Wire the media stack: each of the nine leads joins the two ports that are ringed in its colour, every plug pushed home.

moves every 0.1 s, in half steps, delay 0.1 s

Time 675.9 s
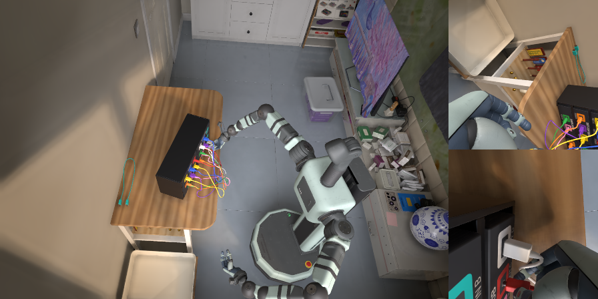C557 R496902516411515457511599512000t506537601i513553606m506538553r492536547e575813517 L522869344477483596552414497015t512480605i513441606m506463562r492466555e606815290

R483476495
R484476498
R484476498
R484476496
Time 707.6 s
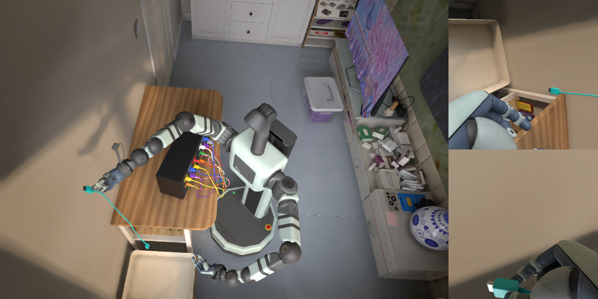C557 R398742364463448423437575480002t511529604i515548606m505537553r491536547e471766461 L486869339435483574547414521015t512480605i513441606m506463562r492466555e586815331

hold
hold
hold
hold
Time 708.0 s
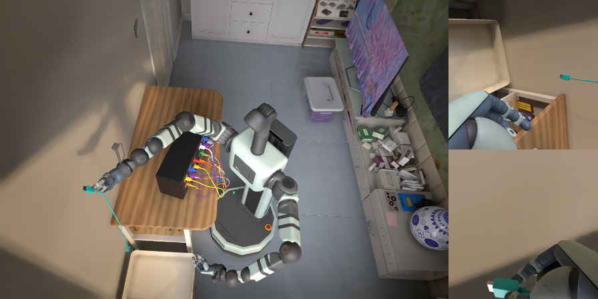C557 R398742364463448423437575480002t511529604i515548606m505537553r491536547e471766461 L486869339435483574547414521015t512480605i513441606m506463562r492466555e586815331

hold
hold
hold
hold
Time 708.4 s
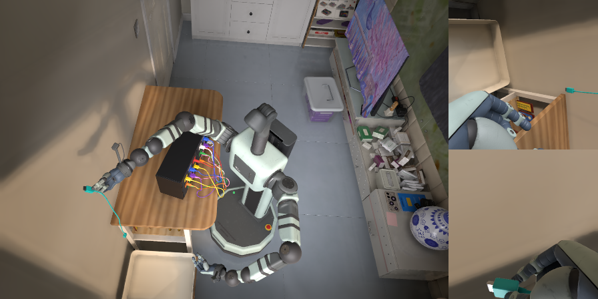C557 R398742364463448423437575480002t511529604i515548606m505537553r491536547e471766461 L486869339435483574547414521015t512480605i513441606m506463562r492466555e586815331

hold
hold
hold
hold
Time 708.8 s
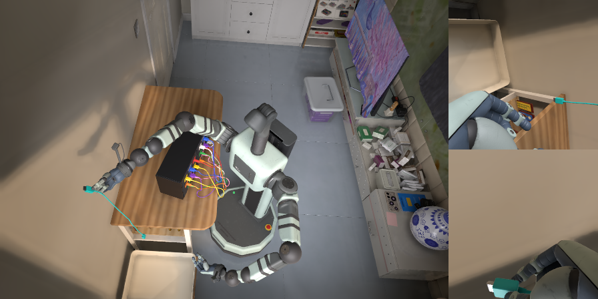C557 R398742364463448423437575480002t511529604i515548606m505537553r491536547e471766461 L486869339435483574547414521015t512480605i513441606m506463562r492466555e586815331

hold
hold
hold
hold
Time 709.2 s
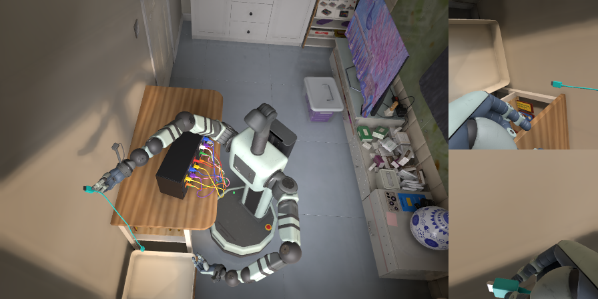C557 R398742364463448423437575480002t511529604i515548606m505537553r491536547e471766461 L486869339435483574547414521015t512480605i513441606m506463562r492466555e586815331

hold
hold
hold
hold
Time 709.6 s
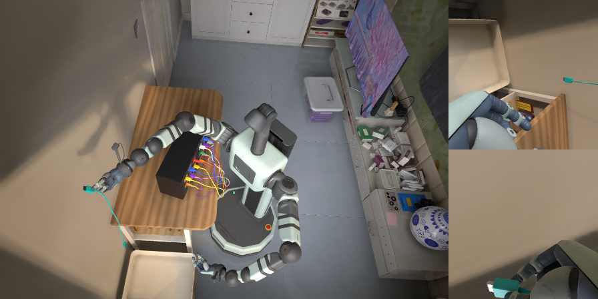C557 R398742364463448423437575480002t511529604i515548606m505537553r491536547e471766461 L486869339435483574547414521015t512480605i513441606m506463562r492466555e586815331

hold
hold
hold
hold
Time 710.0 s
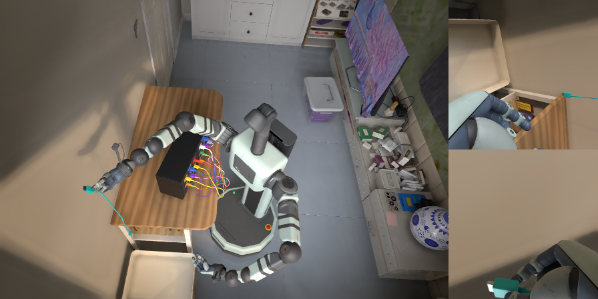C557 R398742364463448423437575480002t511529604i515548606m505537553r491536547e471766461 L486869339435483574547414521015t512480605i513441606m506463562r492466555e586815331

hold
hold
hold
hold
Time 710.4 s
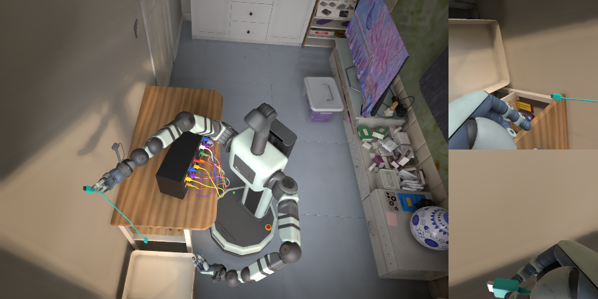C557 R398742364463448423437575480002t511529604i515548606m505537553r491536547e471766461 L486869339435483574547414521015t512480605i513441606m506463562r492466555e586815331

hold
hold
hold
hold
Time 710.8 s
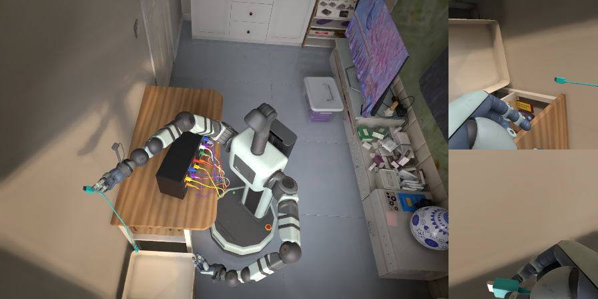C557 R398742364463448423437575480002t511529604i515548606m505537553r491536547e471766461 L486869339435483574547414521015t512480605i513441606m506463562r492466555e586815331

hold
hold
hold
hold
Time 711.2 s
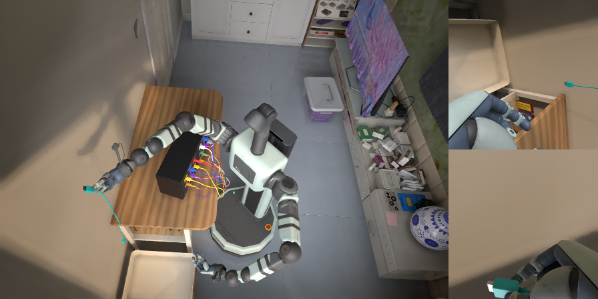C557 R398742364463448423437575480002t511529604i515548606m505537553r491536547e471766461 L486869339435483574547414521015t512480605i513441606m506463562r492466555e586815331

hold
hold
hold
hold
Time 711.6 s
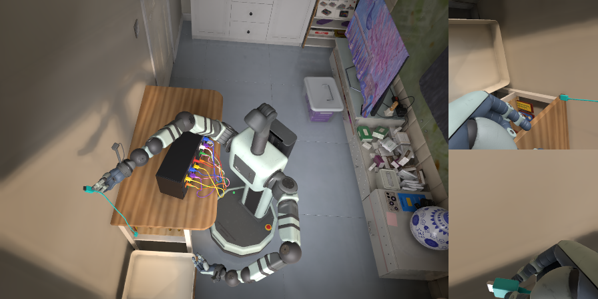C557 R398742364463448423437575480002t511529604i515548606m505537553r491536547e471766461 L486869339435483574547414521015t512480605i513441606m506463562r492466555e586815331

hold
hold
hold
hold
